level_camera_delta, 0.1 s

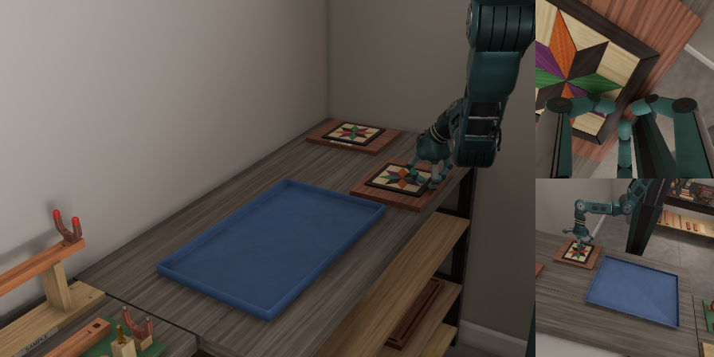R 428 769 1514, 2 100 4, 82 1 -57, 25, tips 0 -23 136, 16 9 136, -17 10 136. Base. Camera 791, -2 43 90, 100 5 0

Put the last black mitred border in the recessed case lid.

R500491501500500500501t500499500i501501500m500500500 B500500500
